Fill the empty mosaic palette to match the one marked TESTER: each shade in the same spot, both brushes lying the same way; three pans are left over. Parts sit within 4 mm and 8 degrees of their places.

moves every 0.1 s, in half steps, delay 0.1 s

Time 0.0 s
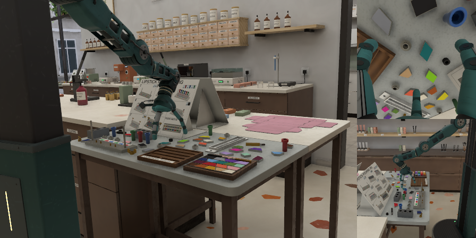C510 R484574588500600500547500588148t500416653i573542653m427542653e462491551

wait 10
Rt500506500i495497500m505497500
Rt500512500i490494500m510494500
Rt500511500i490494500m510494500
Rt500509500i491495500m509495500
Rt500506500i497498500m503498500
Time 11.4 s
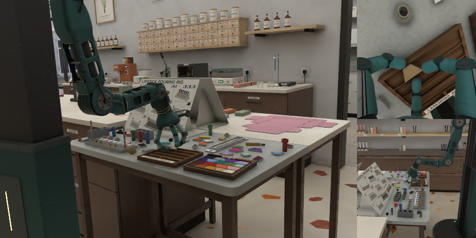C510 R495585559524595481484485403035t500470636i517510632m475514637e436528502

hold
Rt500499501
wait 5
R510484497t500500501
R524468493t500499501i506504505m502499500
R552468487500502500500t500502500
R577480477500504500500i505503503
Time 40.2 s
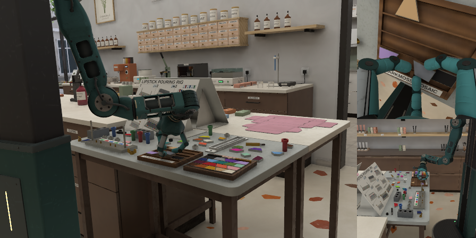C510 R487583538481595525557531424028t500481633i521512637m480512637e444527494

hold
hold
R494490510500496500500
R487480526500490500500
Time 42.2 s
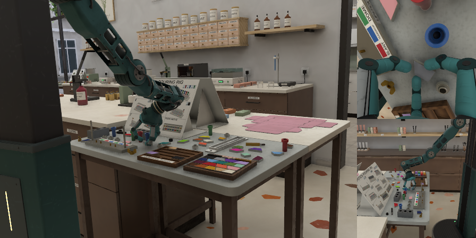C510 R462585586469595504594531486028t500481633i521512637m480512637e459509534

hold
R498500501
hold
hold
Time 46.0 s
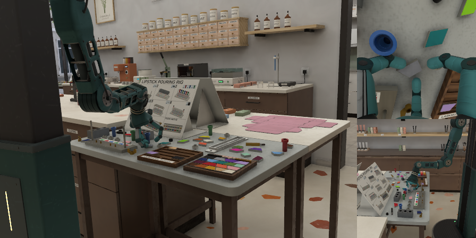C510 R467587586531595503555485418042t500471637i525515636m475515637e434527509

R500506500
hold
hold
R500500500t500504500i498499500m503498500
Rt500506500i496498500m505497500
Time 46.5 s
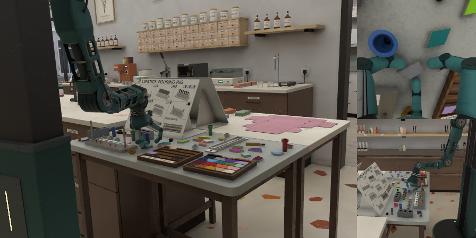C510 R467588587531595503555485418042t500471637i525515636m475515637e434526510

Ri496498500
Rt500503500i496498500m505497500
Rt500502500i496498500m504498500
Rt500498500i496498500m500500499
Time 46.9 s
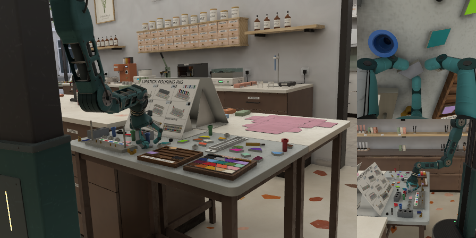C510 R467588587531595503555485418032t500476637i521512636m479512637e434526510

Rt500500499i499499499m503498498
Rt500503497i497498497m506496496
Rt500506497i494497496m509495495
hold
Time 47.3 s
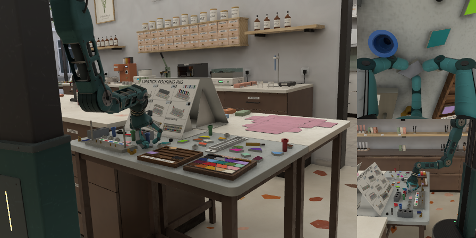C510 R467588587531595503555485418029t500475636i517510634m480511637e434526510

R502496499t500507497i496498498m509495495
R503480494500502500500
R508464482500506500500t500507496
R518458458500514500500
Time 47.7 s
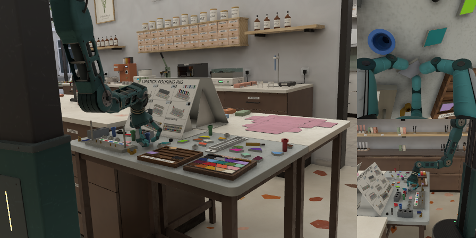C510 R468584585531595502554485417025t500475637i513507632m480511637e434527508

R529464433500524500500
R537480415500530500500
R542492407499532498500
R546500406497532499500
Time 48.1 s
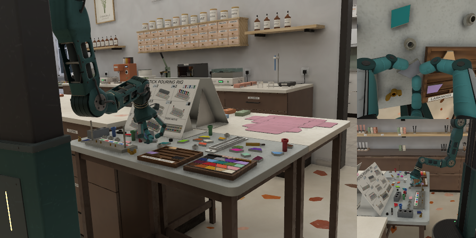C510 R476579568531595497536485408025t500475637i513507632m480511637e430529497

R546500406498534501500
R543500405499534498500
R543500405499532498500
R541502410499530498500
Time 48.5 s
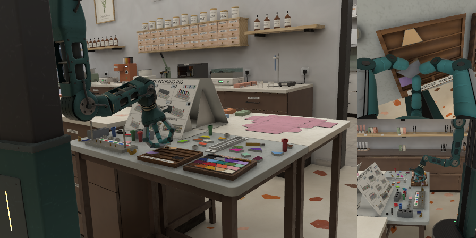C510 R484579549529595490515485402025t500475637i513507632m480511637e426529490

R536504422499528498500
R525512447497520499500
R516520471497510499500
R507516487
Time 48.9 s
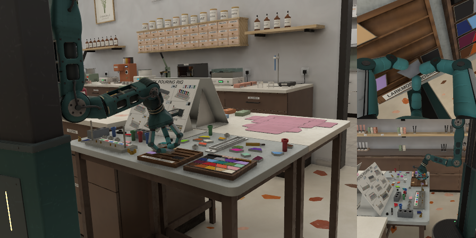C510 R491581535526595485498485401025t500475637i513507632m480511637e422529487

R501506497500502500500
R500500500
R500498500499500498500
hold
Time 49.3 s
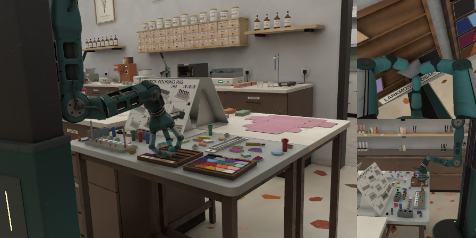C510 R491582534527595484497485401025t500475637i513507632m480511637e422529487

hold
R497500499500506500500
R497502499500510500500
R498504501500508500500
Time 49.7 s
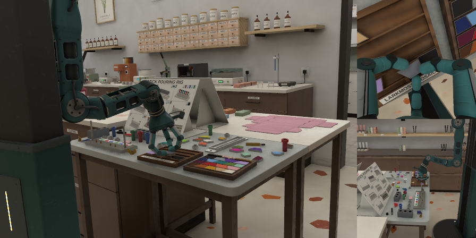C510 R491582533526595483493484401025t500475637i513507632m480511637e422529486

R500506500
R500508500
R500510500
R502510499
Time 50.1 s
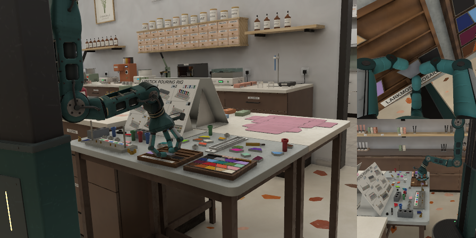C510 R491584533526595483491484402025t500475637i513507632m480511637e422529486

R502508499t500505497m507496496
R502504499t500501499m503498498
Rt500499500m500500499
Rt500498500i501501500m499501500
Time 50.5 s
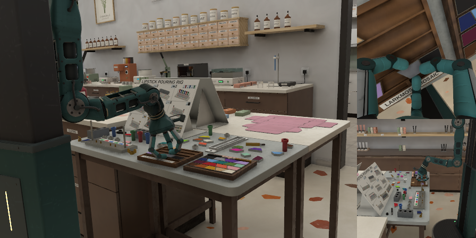C510 R491585533526595483491484402025t500475637i513507632m480512637e422529486

Rt500497500i502501500m498501500
Rt500497500i503502500m497502500
Rt500495501i507504501m495503500
Rt500497500i508505503
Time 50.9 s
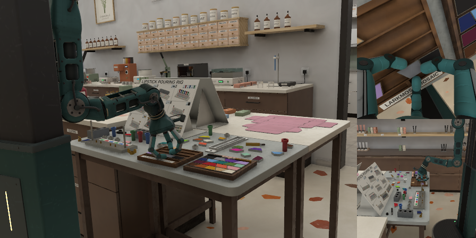C510 R491585533526595483491484402032t500471637i516509632m477513636e422529486

Rt500499500i507504503
Rt500501500i505503503m499500500
hold
Rt500501500
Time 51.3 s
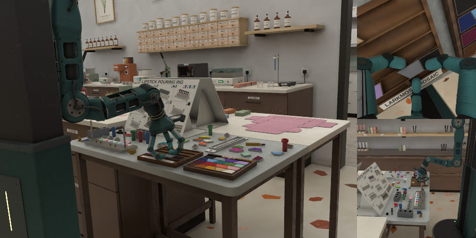C510 R491585533526595483491484402041t500471637i524514636m475515637e422529486

hold
hold
R506476499
R516454500501504502500
R541440504501512502500
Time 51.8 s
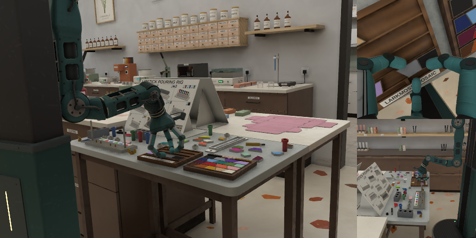C510 R492582533526595483491485402041t500471637i524514636m475515637e422529486

R566438507500518500500
R580456508498520501500
R580482508498520501500
R559496506500514500500
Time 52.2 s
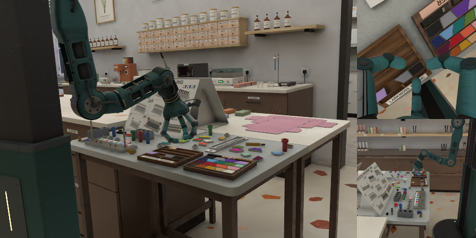C510 R508571535522595479477484404041t500471637i524514636m475515637e436528496

R534498504499508498500
R513498502499504498500
hold
hold
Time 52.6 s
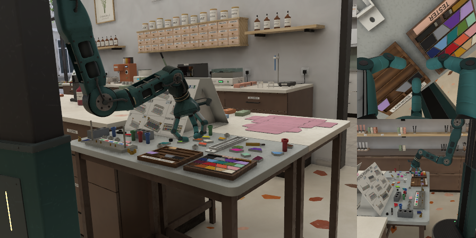C510 R513571535522595478473484405041t500471637i524514636m475515637e440528498

hold
B500500501
B499500507
B497500520
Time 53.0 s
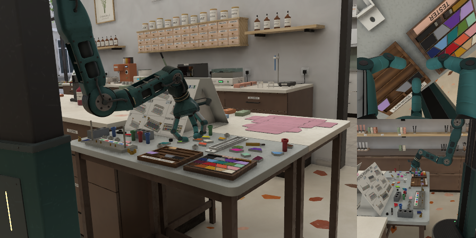C510 R512571536522595478473484405041t500471637i524514636m475515637e440528498

B495500535
B494500548
R498500501 B492500558
B491499566
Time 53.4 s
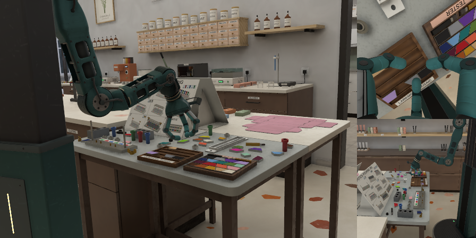C510 R502571545525595481486484402041t500471637i524514636m475515637e435528498

R498500501 B490499571
B490499573
B490499573
B490499571
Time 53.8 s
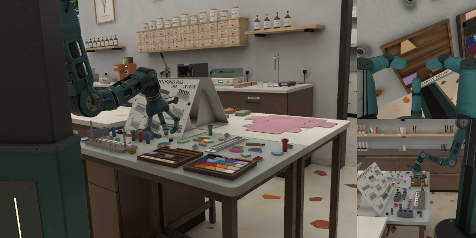C510 R482571558528595487508484402041t500471637i524514636m475515637e427528498

B491499564
B492500555
R502500500 B494500544
B496500532
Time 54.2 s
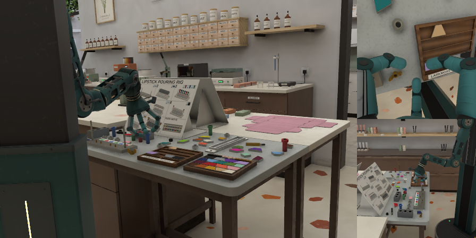C510 R464571565530595492525484404041t500471637i524514636m475515637e421528496

B498500518
R504500500 B502500503
B513500490
B528499479
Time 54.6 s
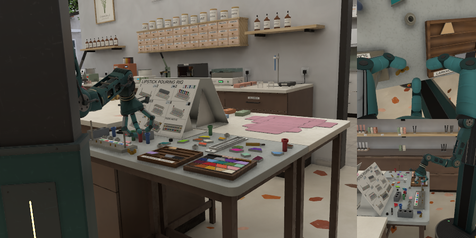C510 R462571566531595493527484405041t500471637i524514636m475515637e420528496

B542499470
B552498464
B556498460
B555498461
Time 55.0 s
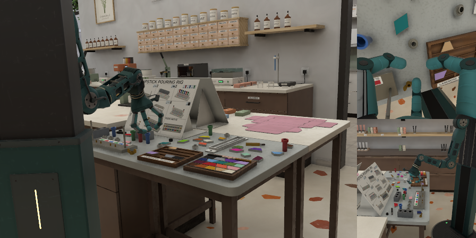C510 R473571583530595490517484403041t500471637i524514636m475515637e424528518

B549498466
B538499474
B523499485
hold
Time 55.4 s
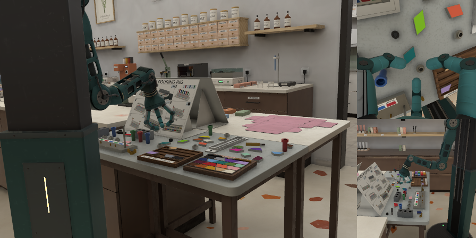C510 R483571595528595487509484402041t500471637i524514636m475515637e428528534

R497496494502500500500
hold
hold
R500502502
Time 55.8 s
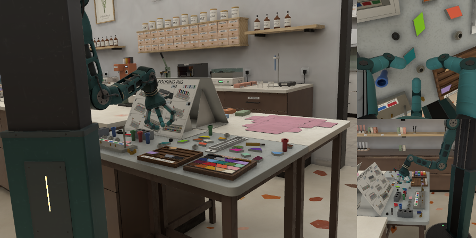C510 R482571594528595488509485402041t500471637i524514636m475515637e428528534

hold
hold
hold
hold
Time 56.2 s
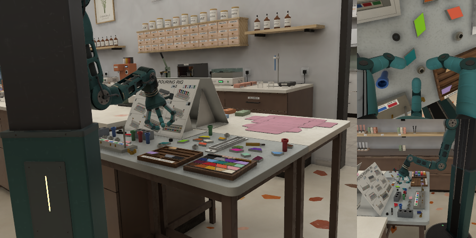C510 R482571594528595488509485402041t500471637i524514636m475515637e428528533

hold
R500504500
R500512502t500499500i502501501
R500536500
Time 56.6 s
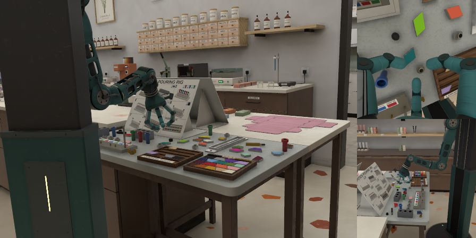C510 R482572594528595488508485402041t500471637i524514636m475515637e427528533

R500554498i501501500
R499540496
R500514498
hold
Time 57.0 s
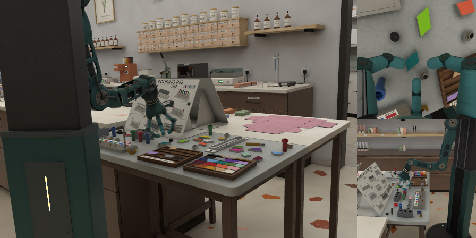C510 R482580594528595487508485402042t500470637i525515636m475515637e427528532

hold
hold
R502500500
R504506497
R505512495
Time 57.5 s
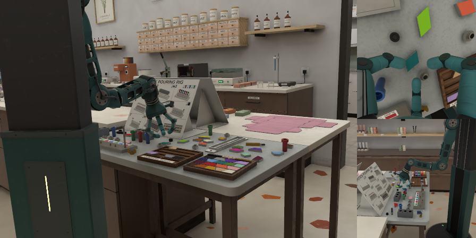C510 R483580594528595488509485402042t500470637i525515636m475515637e427528532

R503524495
R502532498
R502522500
hold
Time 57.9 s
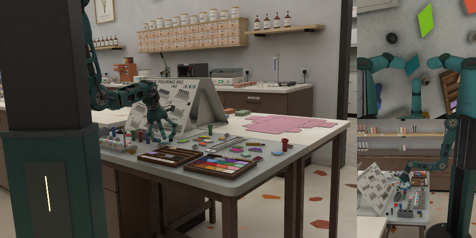C510 R483585593528595487508485402042t500470637i525515636m475515637e427528532

R500500500
hold
R498500500500502500500
R498506500
R498512500500502500500
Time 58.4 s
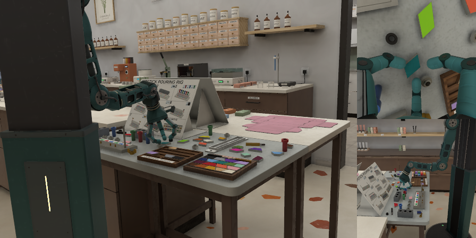C510 R483586593528595487508485401042t500470637i525515636m475515637e427528532

R500512500500502500500
R500510500t500504500i498499500m503498500
R500506500t500506500i496498500m505497500
hold
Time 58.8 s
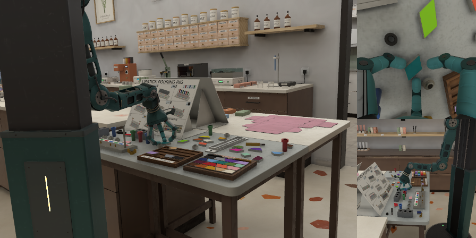C510 R483588593528595487507485401039t500472637i525514636m476514637e427528532

Rt500504500i496498500m505497500
Rt500503500i496498500m504498500
Rt500498499i496498500m500500499
Rt500500498i499499499m503498497
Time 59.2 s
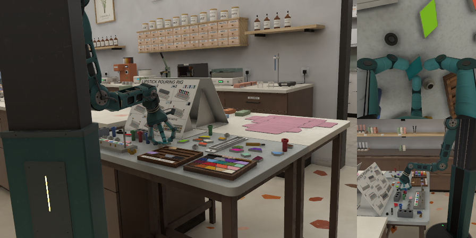C510 R483588593528595487507485401030t500476637i519511636m479512637e426528532

Rt500503497i497498497m506496496
Rt500507497i494496496m509495495
R500500500
R500498498
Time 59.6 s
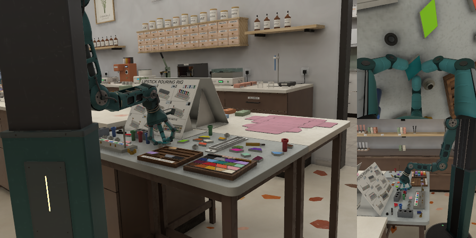C510 R483588593528595487507485401026t500475636i514508633m480511636e426528532

R501480492500502500500
R503462479500504500500
R509458450500510500500
R513464421500516500500
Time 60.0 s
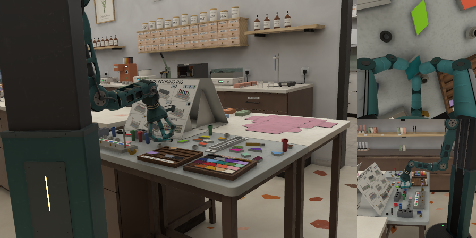C510 R484582588528595486503485401025t500475637i513507632m480511636e425529529

R514480401498522500500
R516494390498524500500
R517500386498524500500
R516500388498524500500
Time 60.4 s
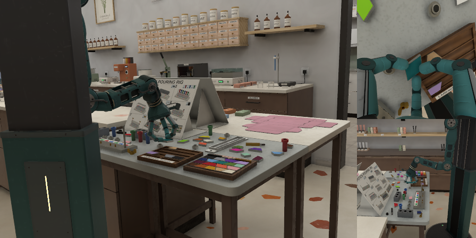C510 R487579564524595482486485402025t500475637i513507632m480511636e417529520

R515502395498522498500
R514504405498520498500
R510512434498514498500
R507520463498508500500
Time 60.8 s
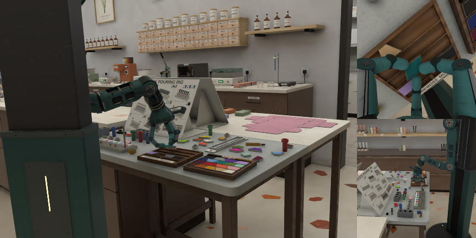C510 R490580545522595479473485405025t500475637i513507632m480511636e410529518

R504516485
hold
hold
hold
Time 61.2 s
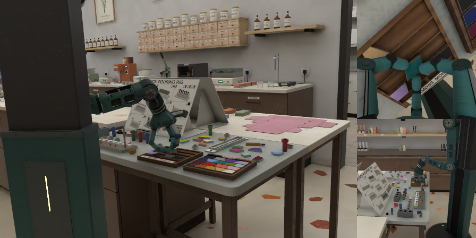C510 R490582543521595478471484405025t500475637i513507632m480511636e410529518

R498500500500494498500
R498502500500488498500
R498504498
R498506500
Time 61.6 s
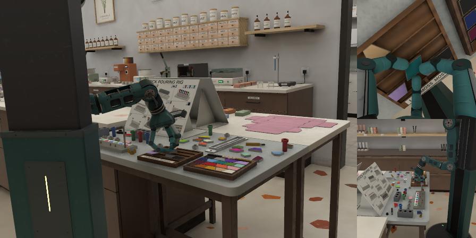C510 R490583543523595479476484404025t500475637i513507632m480511636e410529518

R500508500
R500510500
R500508500
Rt500506497m506496497
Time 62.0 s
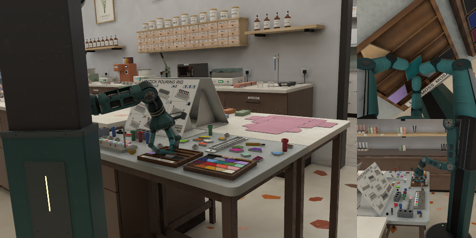C510 R490584543523595479476484404025t500475637i513507632m480511636e409529518

R500502500t500502499m502499499
Rt500499500m499500500
Rt500498500i501501500m499501500
Rt500497500i502501500m498501500
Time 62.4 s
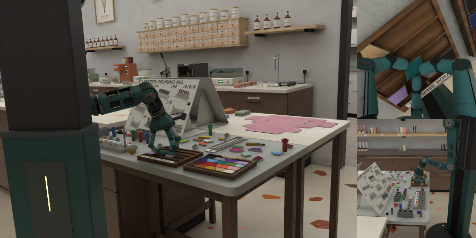C510 R490585543523595479476484404026t500474637i513507632m480511636e409529518

Rt500496500i508505502m495503500
Ri510506503
Rt500499499i509505503
hold
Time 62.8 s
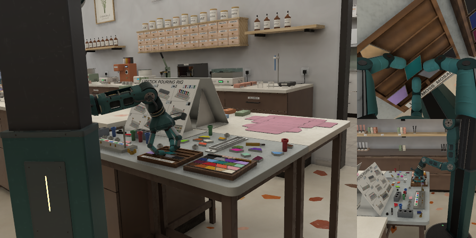C510 R490585543523595479476484404039t500471637i522513635m476514636e409529518

hold
R500498500i502501501
hold
R500498500
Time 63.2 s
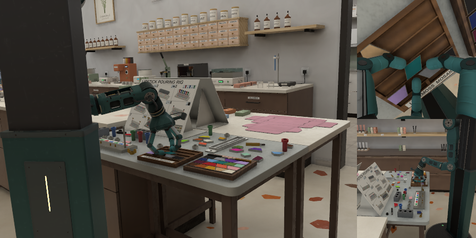C510 R490584543523595479476484404041t500471636i525514636m475514636e409529518

hold
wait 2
R505484507
R515468520500502502500
R535468543500506502500
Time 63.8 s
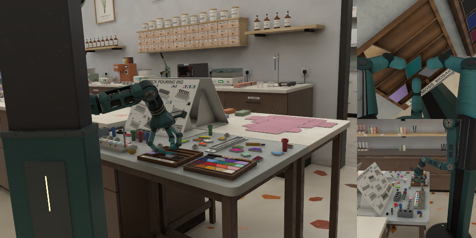C510 R491581545523595479476484404041t500471636i525514636m475514636e412529519

R552480567500510500500
R565490585500512500500
R570496593500514500500
R573498594502514500500
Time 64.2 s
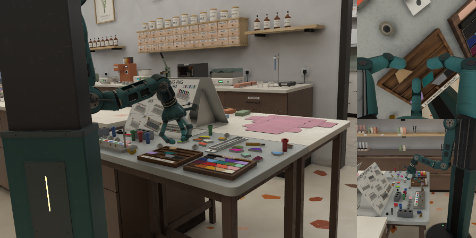C510 R504578562520595476467484407041t500471636i525514636m475514636e429528527

R573500594502514500500
R573500594502514500500
R572500592502512498500
R567508585502512498500
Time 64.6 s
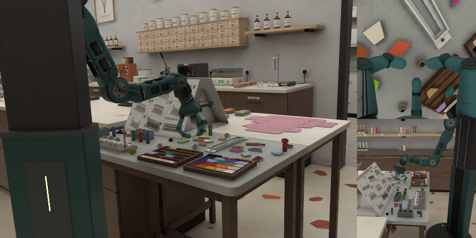C510 R518578580518595475459484410041t500471636i525514636m475514636e444523539

R558518574502510500500
R540530553502506500500
R522536527502504498500
R507528509
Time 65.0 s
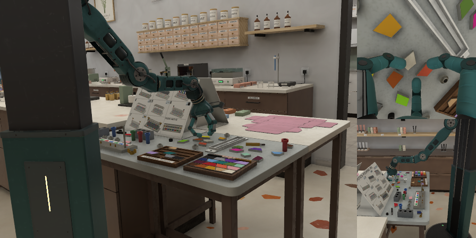C510 R529584594516595473452484414041t500471636i525514636m475514636e461509555

hold
hold
hold
hold
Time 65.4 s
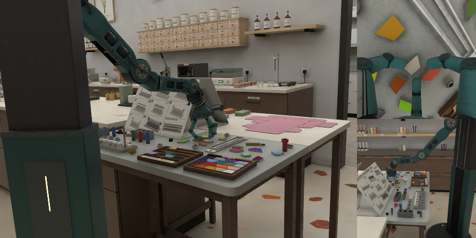C510 R529585594517595474452485413041t500471636i525514636m475514636e462508555

hold
R500506498
R499512496500502500500
R500512498
